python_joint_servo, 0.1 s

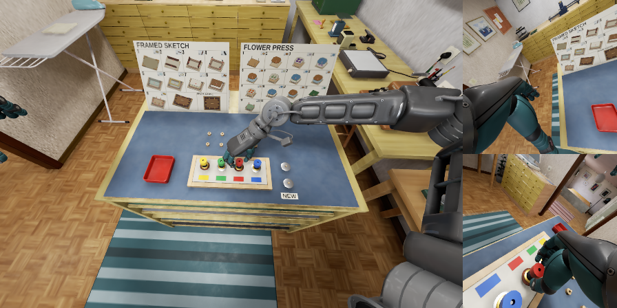R joints 120 57 -128 113 -51 45 131, 460 -166 945, 0 0 -100, 12 99 0, 34, tips 15 22 124, 24 71 125, 6 71 126, -10 40 66. L joints 99 53 -61 98 75 -98 40, 560 272 1213, 0 0 -100, -100 0 0, 96, tips 15 12 123, 21 -106 124, 4 -106 125, -13 -107 122. Torso joints 520. Base. Head -24 58. Camera 223 -28 1430, 49 -22 -85, -41 -91 0
right.servo_j([2.099, 0.995, -2.231, 1.973, -0.888, 0.790, 2.280])
right.gripper.move(0.034)
right.move_thumb(0.015, 0.022, 0.124)
right.move_index(0.024, 0.071, 0.125)
right.move_middle(0.006, 0.071, 0.126)
right.move_ring(-0.010, 0.040, 0.066)
left.servo_j([1.734, 0.921, -1.071, 1.716, 1.302, -1.710, 0.705])
left.gripper.move(0.096)
left.move_thumb(0.015, 0.012, 0.123)
left.move_index(0.021, -0.106, 0.124)
left.move_middle(0.004, -0.106, 0.125)
left.move_ring(-0.013, -0.107, 0.122)
torso.move(0.520)
base.move(0.000, 0.000, 0.000)
head.move(-0.421, 1.010)

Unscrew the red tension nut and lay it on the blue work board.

right.servo_j([2.098, 0.995, -2.231, 1.972, -0.888, 0.792, 2.278])
right.gripper.move(0.025)
right.move_thumb(0.015, 0.026, 0.124)
right.move_index(0.024, 0.067, 0.125)
right.move_middle(0.006, 0.065, 0.125)
